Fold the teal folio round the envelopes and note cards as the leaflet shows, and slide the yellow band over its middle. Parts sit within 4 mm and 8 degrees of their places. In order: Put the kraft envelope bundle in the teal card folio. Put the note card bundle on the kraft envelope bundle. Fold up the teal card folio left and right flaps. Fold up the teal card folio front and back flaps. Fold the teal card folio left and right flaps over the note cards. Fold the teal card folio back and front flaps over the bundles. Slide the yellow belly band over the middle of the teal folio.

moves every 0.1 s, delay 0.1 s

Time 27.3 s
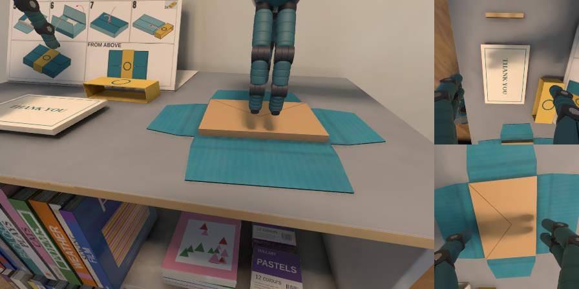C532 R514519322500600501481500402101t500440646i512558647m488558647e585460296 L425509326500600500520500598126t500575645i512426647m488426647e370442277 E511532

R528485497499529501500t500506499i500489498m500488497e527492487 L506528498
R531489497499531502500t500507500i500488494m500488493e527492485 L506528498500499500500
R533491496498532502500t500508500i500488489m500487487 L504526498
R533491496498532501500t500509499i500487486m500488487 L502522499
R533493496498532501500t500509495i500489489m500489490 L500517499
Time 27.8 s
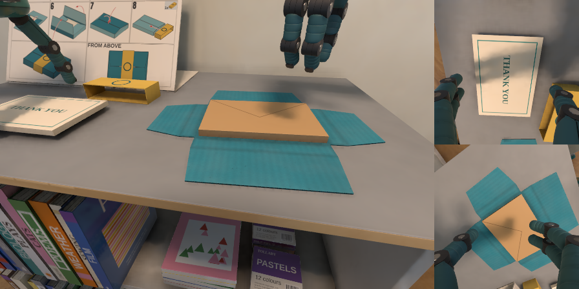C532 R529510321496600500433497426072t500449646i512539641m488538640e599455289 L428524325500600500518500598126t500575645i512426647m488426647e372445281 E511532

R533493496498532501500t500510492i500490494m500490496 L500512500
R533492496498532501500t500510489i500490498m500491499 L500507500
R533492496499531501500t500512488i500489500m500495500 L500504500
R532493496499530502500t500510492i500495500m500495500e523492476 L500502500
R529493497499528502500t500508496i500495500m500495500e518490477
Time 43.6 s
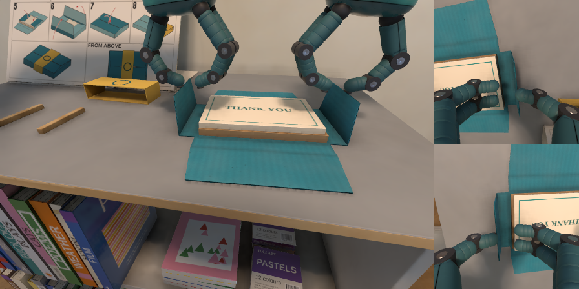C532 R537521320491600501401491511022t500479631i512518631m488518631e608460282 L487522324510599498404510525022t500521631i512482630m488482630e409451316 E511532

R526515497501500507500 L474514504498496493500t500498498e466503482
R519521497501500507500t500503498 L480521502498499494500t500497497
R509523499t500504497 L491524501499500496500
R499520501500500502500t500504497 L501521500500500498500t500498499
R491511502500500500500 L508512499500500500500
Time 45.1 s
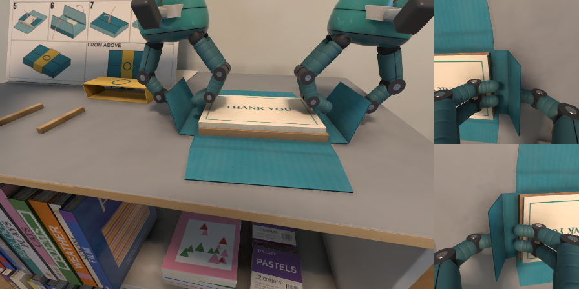C532 R538529319490599502401490511020t500481630i512518631m488518631e609465282 L486529325511599498402511518021t500519630i512482630m488482630e408454316 E511532

Rt500500499i500495500m500495500 Lt500495499i500505500m500505500
Rt500499500i500495500m500495500 Lt500498500
Ri500495500m500494500 Lt500502500i500505500m500505500
Ri500495500m500494500 Lt500503500i500505500m500505500
Ri500495500m500494500 Li500505500m500505500
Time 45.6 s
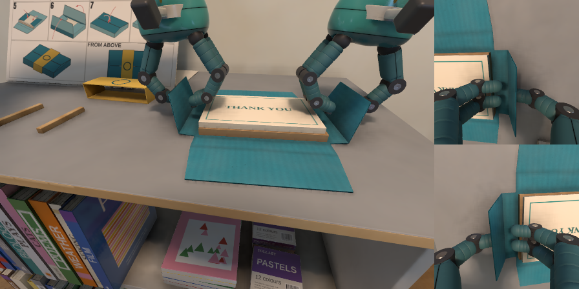C532 R538529319490599502401490511016t500480630i512513631m488513631e609465281 L486529325511599498402511518014t500517630i512487630m488486631e408455316 E511532

Rt500501500i500495500m500494500 Li500505500m500505500
Ri500495500m500495500 Li500505500m500505500
Rt500503499i500499499m500499499 Li500505500m500505500
Rt500505498i500499498m500499498 Lt500496499i500501499m500501499
Rt500507497i500498498m500498497 Lt500493498i500502498m500502498
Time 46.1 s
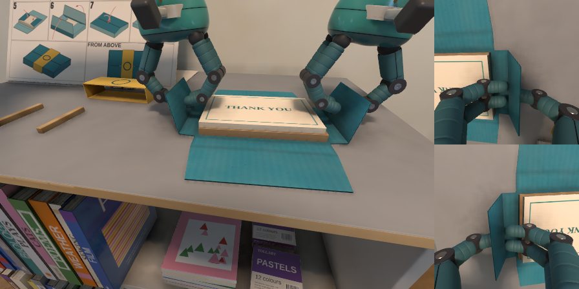C532 R538529319490599502401490511008t500480630i512507631m488505631e609465281 L486529325511599498402511518009t500520630i512494631m488493631e408455316 E511532

Rt500507497i500497498m500496498 Lt500491497i500503498m500503498
Lt500492497i500504498m500504498
Rt500505499i500496499m500496499 Lt500494498i500504499m500504499
Ri500496499m500496499 Li500504499m500503499
Rt500504499m500496499 Lt500495498i500505498m500503499
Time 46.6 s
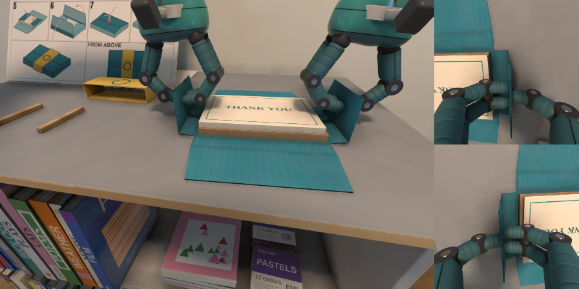C532 R538529319490599502401490511000t500487627i512504628m488503629e609465281 L486529325511599498402511518000t500512628i512496629m488497629e408455316 E511532

Rt500505498i500497499m500495498 Lm500503499
R498500500i500497499 L502500500i500506498
R496499501i500496499m500495498 L504499500t500495498m500504499
R495498501t500505498e497496503 L506498499
R493497501500500501500 L507497499500500499500
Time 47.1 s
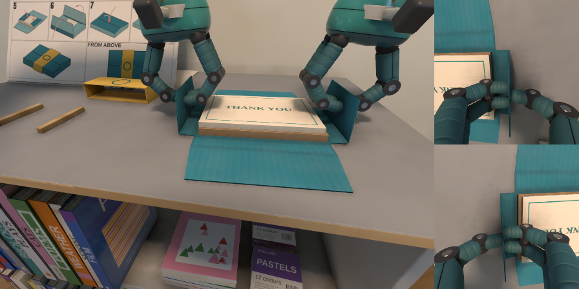C532 R538529320490599502401490511000t500488628i512503629m488502630e609465282 L487529325511599498402511518000t500512628i512496630m488498629e409455316 E511532

R493496501500500502500 L507496499500500498500
R493495501500500503500 L507495499500501497500
R493495500500500504500 L507495499499501497500
R494495500500500504500 L506494499499500496500
R495495500500500503500m500493495 L505495499499500496500
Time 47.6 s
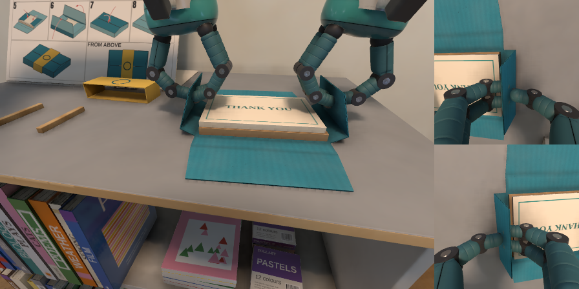C532 R535526320487599502402487511000t500486629i512503631m488503631e608463283 L490527325513599497402513518000t500513629i512496632m488497631e410454317 E511532

R496497500500500503500 L503496500500501497500
R497499500 L502499500500501498500
Li500507495m500504496
hold
hold
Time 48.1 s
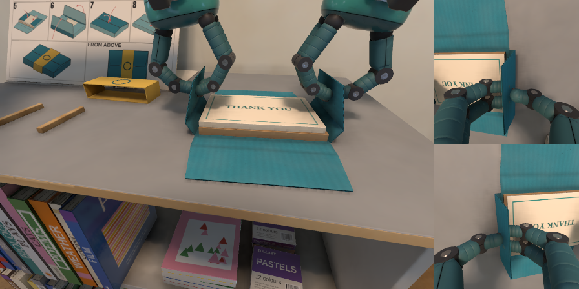C532 R534525320483599502402483511000t500486629i512503630m488503631e609463282 L491525325517598497403517518000t500513629i512496631m488497631e408454316 E511532

hold
hold
hold
Rt500504498i500497498m500496497 Lt500496498i500504497m500503498
Rt500501500i500499500m500499500 Lt500499500i500501500m500501500
Rt500499500i500501500m500501500 Lt500501500i500499500m500499500
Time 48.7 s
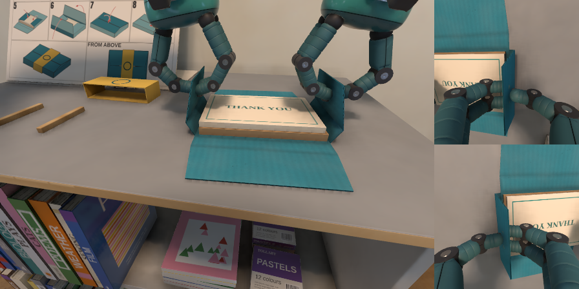C532 R534524320483599502402483511000t500486629i512503630m488503631e609463282 L491525325517598497403517518000t500513629i512496631m488497630e408454316 E511532

Rt500497500i500503500m500503500 Lt500503500i500497500m500497500
Rt500496500i500504500m500504500 Lt500504500i500496500m500496500
Rt500493501i500509500m500509500 L500500500t500507501i500491500m500491500
Rt500490501i500513500m500513500 Lt500509500i500488499m500487500
Rt500491501 Lt500509501
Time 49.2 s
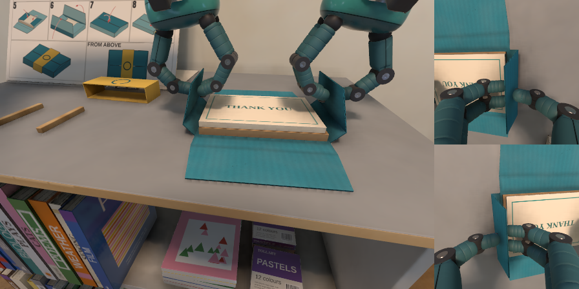C532 R533525320483599502402483511009t500482629i512507631m488507631e609463282 L491525324518598497403518518009t500518629i512491631m488493631e408454316 E511532

Rt500493501 Lt500504500
Rt500499500 Lt500499500i500498500
Rt500502499i500501500
Rt500504499
hold
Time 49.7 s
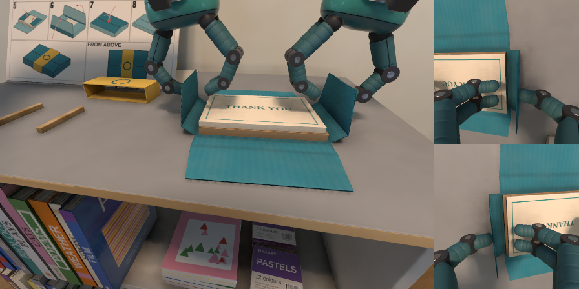C532 R533525320483599502402483511028t500473630i512518631m488518631e609463282 L491525324518598497403518518025t500524630i512482630m488482630e408454316 E511532

hold
R501499500 L499499500
R502497500 L498497500
R505494499500500499500 L496494500500500501500e500492499
R508489499500500497500 L492490501500500503500
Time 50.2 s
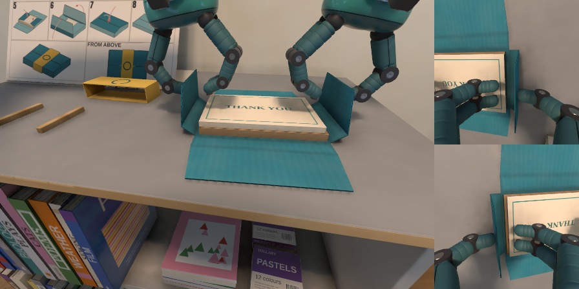C532 R534524320483599502402483511025t500476630i512518631m488518631e609463282 L491524324518598497403518518024t500523630i512482631m488482630e408454316 E511532

R510484498500501496500 L490485502501501504500
R507482495500505495500t500501500 L492482505501504504500
R502484488499511495500t500503500 L496484509501509505500t500498500
R495489481498519496500t500504500e498488501 L503489516501517504500t500496500
R489494475499526497500e495489503 L510495521501524502500
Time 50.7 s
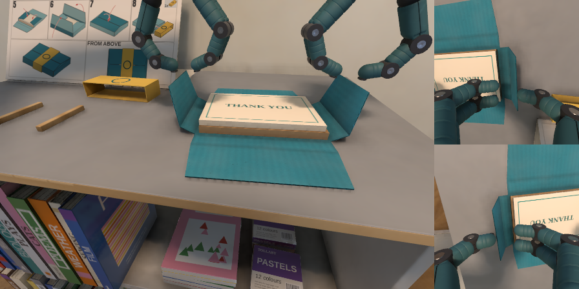C532 R537516317490599502402490519024t500477630i512518631m488518631e610458281 L487516327511599498404511525024t500523630i512482631m488482630e408448315 E511532

R484498471499530498500e493492505 L514498525501529501500
R482500469499532499500 L515500526500531501500
R480501470499533500500 L516500527501531501500
R479502473499533500500 L516501526501531500500
R475504477500533500500 L517502525501532500500
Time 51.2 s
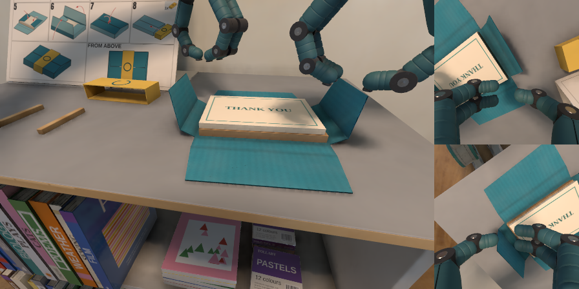C532 R529516302495600505427493568021t500480629i512518631m488518631e605455284 L493516340505600494429508569020t500519630i512482631m488482630e420451320 E511532

R471506482500533500500 L518505523500532500500
R469508486500533500500e464503521 L521508521500532499500
R468509488501533500500e462502520 L522510519500532499500
R468508490501531500500 L522510516500530499500
R472507491501527501500 L520509514500526499500
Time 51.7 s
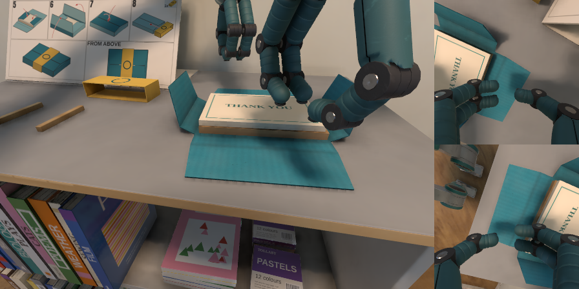C532 R514519292499600507479493597020t500480629i512518631m488518631e589456294 L503518352501600491480509598020t500519630i512482631m488482630e437455323 E511532

R480506493501520501500 L514508510500519500500
R488503496501513501500 L508504506500512500500
R495501498500506500500 L504502502
hold
hold
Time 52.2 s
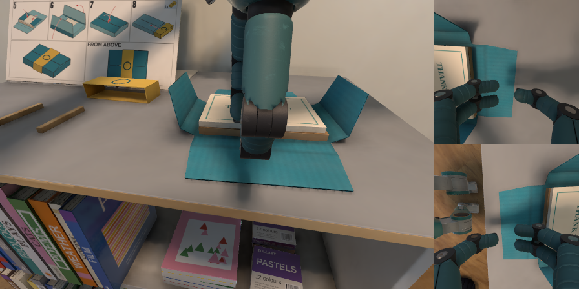C532 R504521289501600509511491599020t500480629i512518631m488518631e577458299 L510521357499600490510510599020t500519630i512482631m488482630e448459323 E511532

hold
R502504499 L502503501
R504508499 L505507501
R507513499 L508513501
R508517498 L510517502
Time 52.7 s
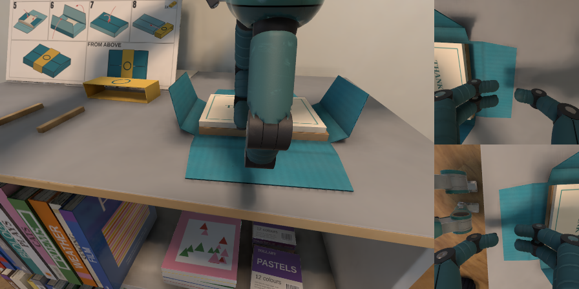C532 R506524289501600509511491599020t500480629i512518631m488518631e578459299 L512524357499600490510510599020t500519630i512482631m488482630e449460323 E511532

R507519498 L509519502
R505518499 L507518501
R503515499 L504516500
R501512499 L501513500
R500508499 L500508501
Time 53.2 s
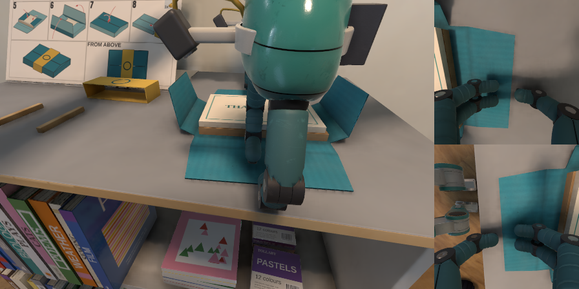C532 R509533288501600509511491599020t500481629i512518631m488518631e581465298 L515533357499600490510510599020t500519630i512482631m488482630e454465322 E511532

R500504500 L500504500
hold
R500501501 Lt500501501
Lt500501501
L500502500
hold
Lt500502502
Rt500500501 L500502499
R500501503 L500501496
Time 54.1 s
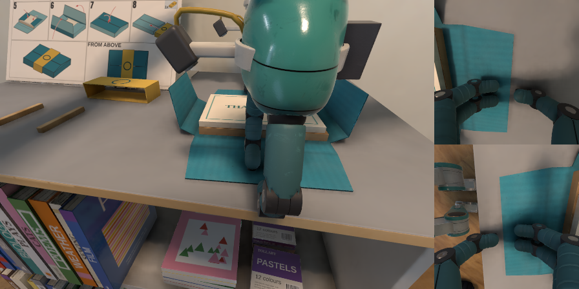C532 R508534288501600509511491599020t500481629i512518631m488518631e581467298 L515534358499600491510509599019t500518628i512482631m488482630e455466322 E511532

R501501506 L499501494t500503502
R501501508e502495500 L499501493t500502502
R501501507e502495500 L499502494
Re501498500 L499502496
Lt500500501
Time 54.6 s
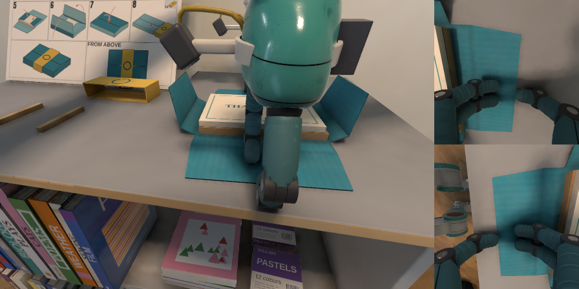C532 R509534291501600508511492599020t500481629i512518631m488518631e581465298 L515534356499600491510509599022t500520630i512482631m488482630e453466323 E511532

R500499501 L499500499t500499501
R500497501 L499498499
R500494501t500501500 L500495499t500498500
R501492501 L500493499
R501492502 L500491498t500497499
